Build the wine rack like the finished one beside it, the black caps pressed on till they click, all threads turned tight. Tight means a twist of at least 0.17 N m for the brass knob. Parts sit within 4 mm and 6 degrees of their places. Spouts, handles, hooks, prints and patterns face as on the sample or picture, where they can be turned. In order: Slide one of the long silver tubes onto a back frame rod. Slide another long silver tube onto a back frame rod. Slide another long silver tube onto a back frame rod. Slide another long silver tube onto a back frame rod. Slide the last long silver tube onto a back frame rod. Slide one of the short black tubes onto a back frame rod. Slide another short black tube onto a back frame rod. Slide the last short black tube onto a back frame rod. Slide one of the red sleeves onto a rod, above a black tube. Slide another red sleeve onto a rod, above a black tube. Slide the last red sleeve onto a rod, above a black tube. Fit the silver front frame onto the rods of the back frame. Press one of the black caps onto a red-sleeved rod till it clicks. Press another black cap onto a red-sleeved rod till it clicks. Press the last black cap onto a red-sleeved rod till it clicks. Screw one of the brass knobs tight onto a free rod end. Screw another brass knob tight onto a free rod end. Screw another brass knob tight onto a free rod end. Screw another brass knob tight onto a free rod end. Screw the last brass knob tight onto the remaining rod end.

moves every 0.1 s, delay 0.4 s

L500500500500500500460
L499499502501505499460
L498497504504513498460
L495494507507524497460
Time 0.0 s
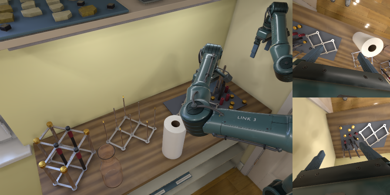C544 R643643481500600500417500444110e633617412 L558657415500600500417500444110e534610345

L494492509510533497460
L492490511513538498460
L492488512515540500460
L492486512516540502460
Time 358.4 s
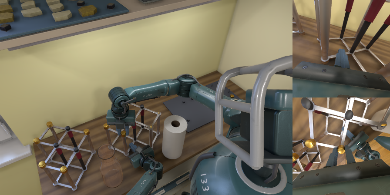C544 R473685387501600500600499496024e539643417 L477723397446529579582500557000e474677293

hold
R499501500
hold
hold
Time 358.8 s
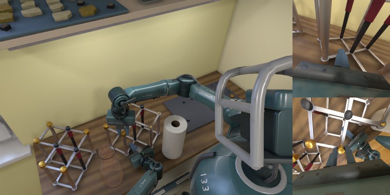C544 R473685387501600500600499496033e539643417 L477723397446529579582500557000e474677293

R500493500
R500480501e500482503
R509470506500496500500e508472510
R525469515500489500500e524468520
R540476523500482500500e537477525
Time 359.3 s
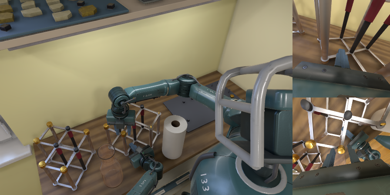C544 R473684387501600500600499495039e539643417 L477723397446529579582500557000e474677293

R548485527500479500500
R551492529500477500500
R552495529500477499500
R552496530500477499500
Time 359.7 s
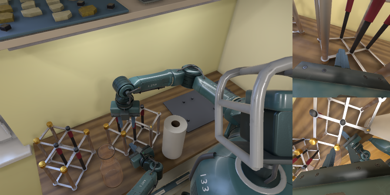C544 R483672391500600501600500509039e548631424 L477723397446529579582500557000e474677293

R552498529500477499500
R552499530501477500500
R552500529501477500500
R551502529500477499500
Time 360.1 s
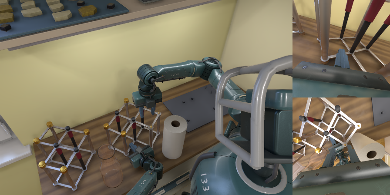C544 R505669402500600501591500541039e570631432 L477723397446529579582500557000e474677293

R551504529500477499500
R550511529500478499500
R548519528500478500500
R547524527500479500500
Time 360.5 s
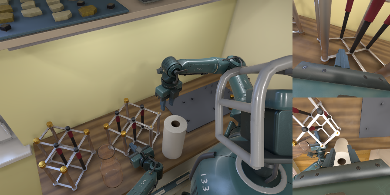C544 R527668413499600501573500568039e597631432 L477723397446529579582500557000e474677293

R547526527501479499500
R547526526501479499500
R547526527500479499500
R546526526500479500500e534491471
